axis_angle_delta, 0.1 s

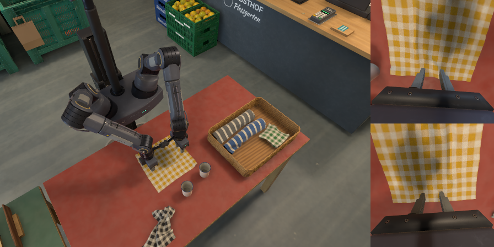R 491 -100 41, -1 0 -100, 100 -2 -1, 36. L 497 89 41, 0 0 -100, -100 2 0, 36. Base. Camera 1076 -299 1216, -48 35 -80, 61 80 -1

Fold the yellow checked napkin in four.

right position: 0.0 0.0 -0.4
left position: 0.0 -0.1 -0.4
base: 0.0 0.0 0.0
